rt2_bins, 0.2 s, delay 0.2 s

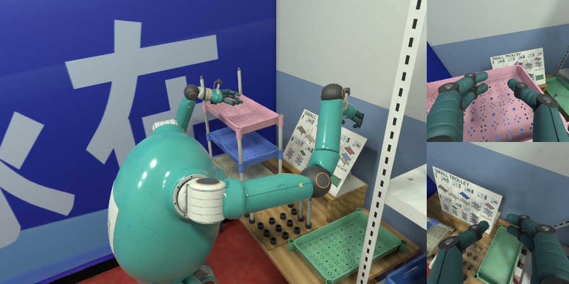R 701 -6 1126, 63 32 -71, 54 -83 11, 31, tips 0 -25 145, 12 23 146, -12 24 147. L 433 440 1132, 94 -5 -33, -11 -98 -16, 33, tips 0 26 145, 12 -25 146, -12 -25 146. Base. Camera -77 -849 1660, 24 85 -48, 94 -32 -10

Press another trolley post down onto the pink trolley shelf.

0 128 128 128 128 128 128 192 128 128 128 128 128 128 128 128 128 139 94 117 134 132 107 187 128 128 128 128 128 128 128 128 128 128 128 128
